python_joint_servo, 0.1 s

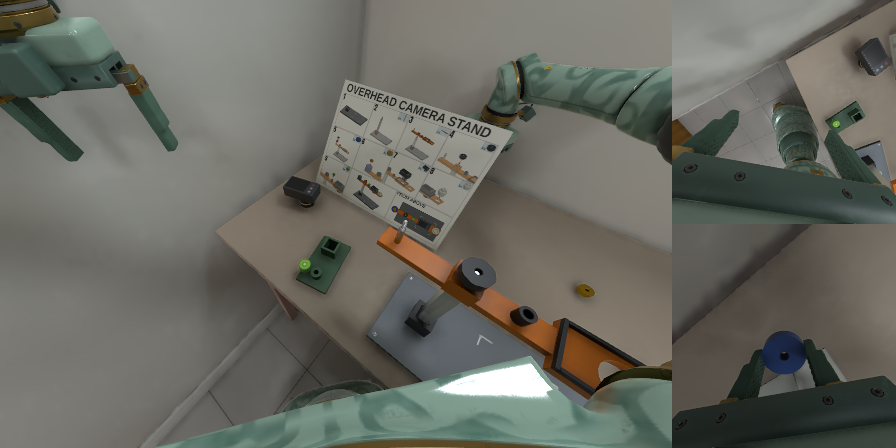R joints 109 50 -117 58 -102 92 51, 583 -465 82, 0 0 -100, -95 -30 0, 50. L joints 130 44 -97 98 158 -126 100, 472 218 300, 0 0 -100, 0 -100 0, 110. Torso joints 289. Base. Camera 160 -14 471, 60 -11 -79, -19 -98 0
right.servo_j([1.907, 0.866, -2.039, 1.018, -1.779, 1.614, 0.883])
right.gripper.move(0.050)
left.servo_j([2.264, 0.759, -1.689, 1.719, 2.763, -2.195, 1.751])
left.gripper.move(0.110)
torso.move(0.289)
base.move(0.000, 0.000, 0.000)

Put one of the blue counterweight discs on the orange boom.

right.servo_j([2.053, 0.866, -2.094, 1.053, -1.790, 1.734, 0.830])
right.gripper.move(0.040)
left.servo_j([2.265, 0.760, -1.689, 1.720, 2.764, -2.195, 1.752])
